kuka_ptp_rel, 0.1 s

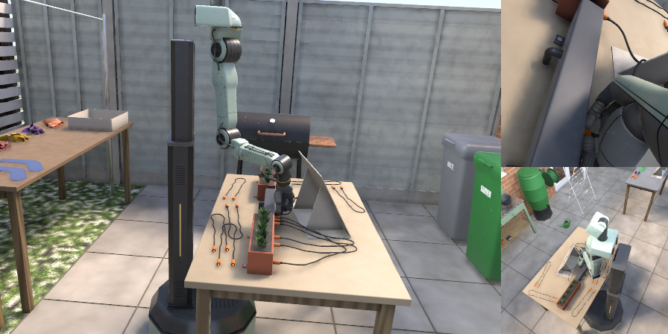R joints 49 0 88 16 -91 -109, 335 -248 28, -15 -33 -93, 48 80 -35, 2, tips 16 41 127, 24 71 131, 8 54 76, -13 51 67. Torso joints 831. Base. Camera -32 -1981 803, 12 95 -30, 99 -11 5

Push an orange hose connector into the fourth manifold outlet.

PTP_REL {A1 -0.56, A2 -0.28, A3 1.73, A4 0.02, A5 -1.26, A6 0.95}
GRIP(9.5)
SET_thumb({thumb_x 2.0, thumb_y -0.3, thumb_z 0.7})
SET_index({index_x -0.1, index_y 1.2, index_z -0.1})
SET_middle({middle_x 0.0, middle_y -0.5, middle_z 3.0})
SET_ring({ring_x 0.0, ring_y -1.0, ring_z 2.5})
